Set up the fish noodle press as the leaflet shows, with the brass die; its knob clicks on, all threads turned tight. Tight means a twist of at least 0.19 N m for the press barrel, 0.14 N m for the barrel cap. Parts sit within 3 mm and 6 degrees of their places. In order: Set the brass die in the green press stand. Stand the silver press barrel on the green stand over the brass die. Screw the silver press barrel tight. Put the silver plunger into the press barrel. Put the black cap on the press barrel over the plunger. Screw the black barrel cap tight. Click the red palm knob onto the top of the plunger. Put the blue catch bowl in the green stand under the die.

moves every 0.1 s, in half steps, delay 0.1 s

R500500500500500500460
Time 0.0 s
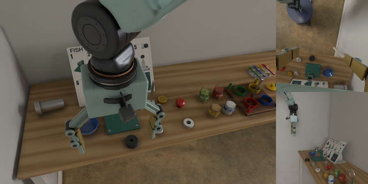C545 R490619325500600500403500474176e571460280

R506502511500502500460
R512504530500502500460
R526506561500504500460
R540510592500508500460
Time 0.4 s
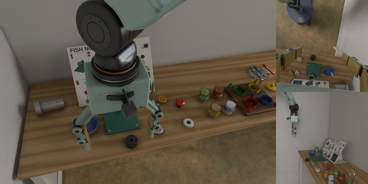C545 R492619329500600500403500475154e571460282

R551516615500512500460
R554518624500514500460
R555518625503516500460
R555518625503518500469
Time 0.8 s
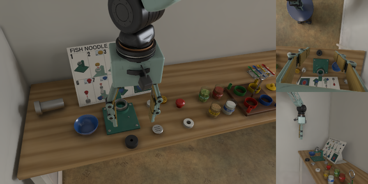C545 R501622349500600498402499482103e573463294

R555522625504518499500
R553524625504518499500
R556524622504518499500
R554526624504520499500
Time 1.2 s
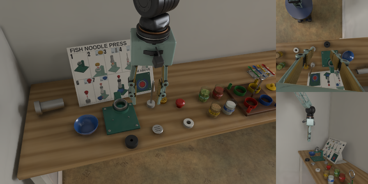C545 R513626377499600498400499496072e576468309

R554528624504520499500
R553532622504520499500
R556534622504518499500
R554538621506518497500
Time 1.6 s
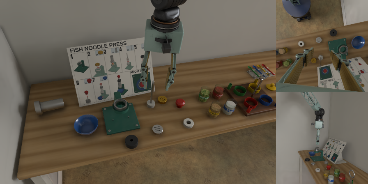C545 R523631399499600498400499508072e579476325

R550544619506518497500
R550552616504518499500
R546564606506516500500
R542578594506514500500
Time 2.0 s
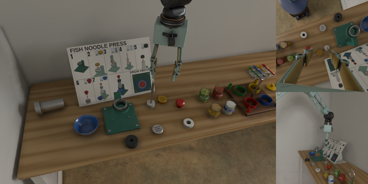C545 R534642426500600497402501522072e582488342

R526600564506512500500
R512620533506512500500
R501622507507508499500
R497610497
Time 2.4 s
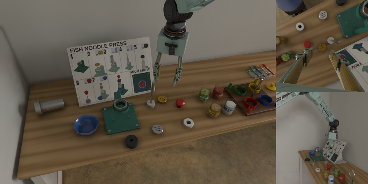C545 R539663438500600498405500531072e582502357

R497584497504502499500
R497554497
R499528499
hold
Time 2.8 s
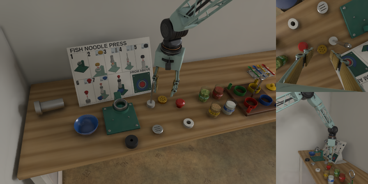C545 R539677438501600499405501532072e578512362

hold
hold
R499514499
R499532499
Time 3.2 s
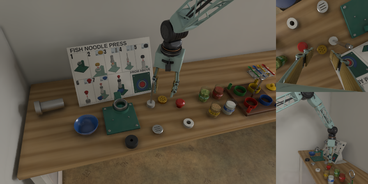C545 R539679437500600500405500532072e578512362

R499550499
R499554499
R499542499
R499526499
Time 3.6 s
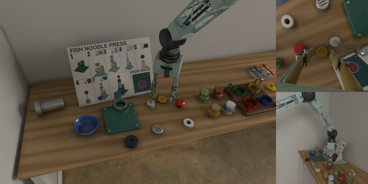C545 R539688437501600499405501532072e576517365

R500512500
hold
hold
R501498499501500501464
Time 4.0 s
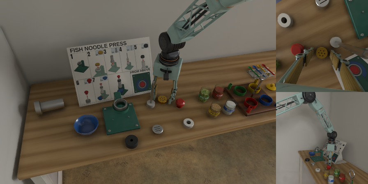C545 R539691437500600500405500532072e576520366

hold
hold
R499500501
hold
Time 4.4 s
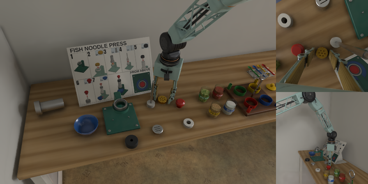C545 R539691437500600500405500532063e576519366

hold
hold
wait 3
R500482500
R500458500500498500500
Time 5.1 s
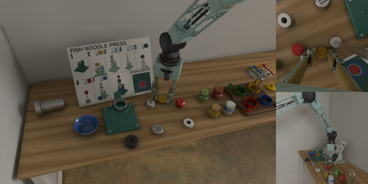C545 R539691437500600500405500532049e576519366

R499420499500496500500
R494392497499494499500
R492372494499492499500
R486370491499492499500
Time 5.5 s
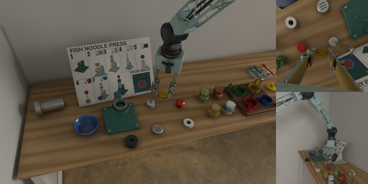C545 R539680437499600501405499530049e578510361

R480372486497492500500
R473374481497490500500
R463380474499490499500
R448388467499490499500
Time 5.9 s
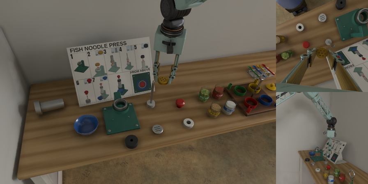C545 R535651434500600501403499523049e581496350

R430404454499488499500
R416426446499488499500
R403462436499490501500
R396492431499490501500
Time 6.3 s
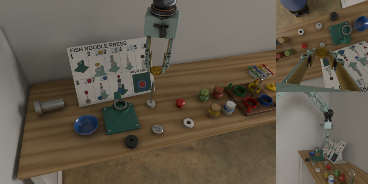C545 R524633427500600501401500517049e577488339

R397524430499490501500
R400546433499490501500
R410566440499490501500
R418576446499492501500
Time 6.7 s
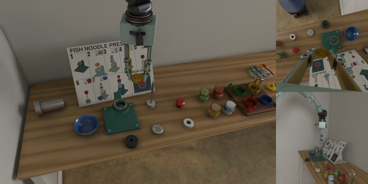C545 R501634411501600501400501509049e565490332

R435578457499494504500
R455570469499496504500
R475552483499496504500
R489536491500498503500
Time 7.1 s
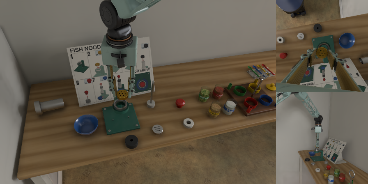C545 R487649402501600500400501504049e554498332

R499516499
hold
hold
R500498500
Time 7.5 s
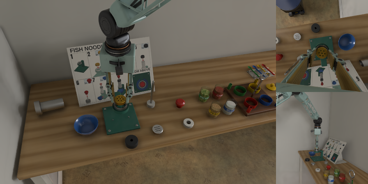C545 R486654401500600500400500503049e552500332

R500500500
R500508500
R500516500
R501520501
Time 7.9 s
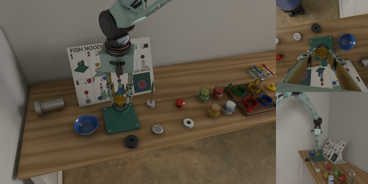C545 R486655401500600500400500503049e552500333

R501518501
R500514500
R500510500
hold
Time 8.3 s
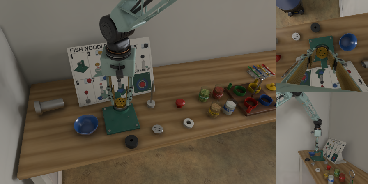C545 R486659401500600500400500503049e551502334

R500500500
hold
hold
R500500500500500500517
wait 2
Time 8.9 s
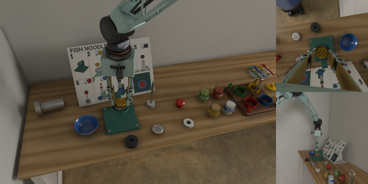C545 R486659401500600500400500503049e551502334

hold
hold
hold
R500490500
R499470499
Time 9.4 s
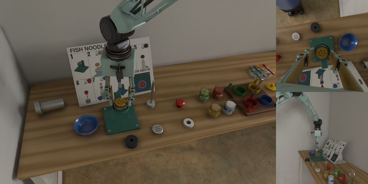C545 R486659401500600500400500503066e551502334

R479452504501488504503
R442444512507468513500
R411458520508448517500
R397480523510434518500
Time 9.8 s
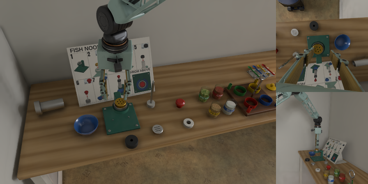C545 R478650403494600502401495489069e552499332

R395506525510428518500
R398520522511426517500
R405522520511426517500
R411524520514428517500
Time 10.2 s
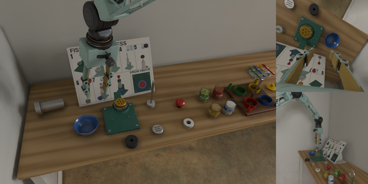C545 R460650407484599503416488447069e546506333

R414526520515428519500
R416528518518428519500
R416532518520428520500
R415536519522430520500
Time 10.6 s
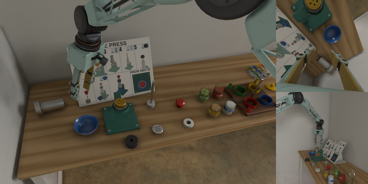C545 R440655411473596501461490409069e540518338

R414538520524432521500
R408544520527430521500
R404548522530430521500
R405550520530438521500
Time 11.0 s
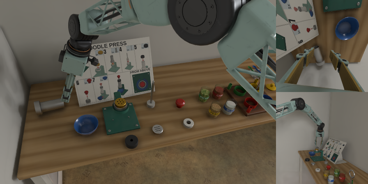C545 R423663415462593499511503401069e533532342

R415550519527450519500
R440542514520468514500
R463532508511484511500
R483516503506494509500
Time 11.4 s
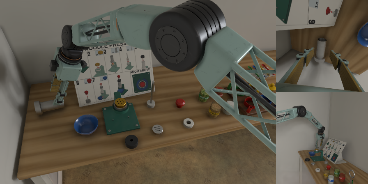C545 R408671418455590499539519410069e527549345

R496506501
hold
hold
R490518501
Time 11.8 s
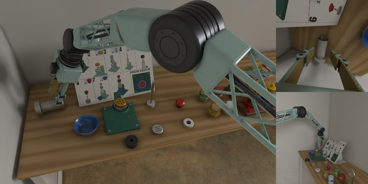C545 R406673418452588500541522411069e526550345

R482540501500502500500
R470562501
R467564501500502503500
R472554503
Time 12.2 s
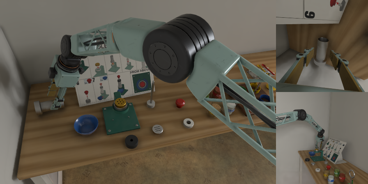C545 R402681418453588500540521411069e524558346

R482538501
R490514501
hold
hold
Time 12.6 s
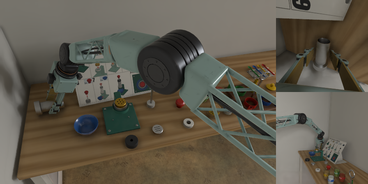C545 R399688418452588500540522411069e521567347

R500498500500500500467
hold
hold
hold
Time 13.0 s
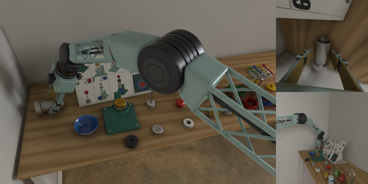C545 R399688418452588500540522411063e521567347

hold
hold
hold
hold
R501484499
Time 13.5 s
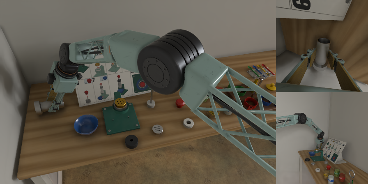C545 R399688418452588500540522411048e521567347

R504462499501500499500
R526428495501498493500
R548408489503494483500
R572402482504490470500
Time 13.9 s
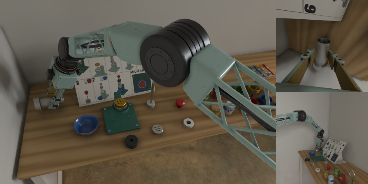C545 R402679418454589501541522411048e522560345

R588408478505488459500
R595422477507490451500
R596430478510494445500
R592440480516498442500
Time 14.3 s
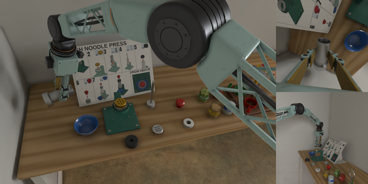C545 R420661413477597503552515416048e525543340

R589448482519500442500
R585454481520504444500
R581458482522506445500
R579460484523508446500
